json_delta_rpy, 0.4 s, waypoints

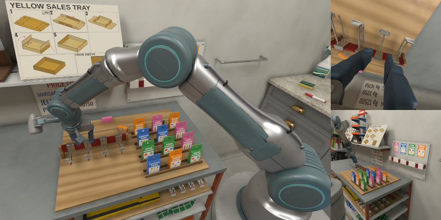R 593 432 944, 31 -5 -95, 16 99 0, 34. Base. Camera -40 434 1507, 69 -44 -57, -49 -87 7

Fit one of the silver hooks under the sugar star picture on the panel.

{"arm": {"position": {"x": 18.6, "y": 52.7, "z": -28.6}, "rotation": {"roll": 0.2, "pitch": -1.7, "yaw": -0.6}}}
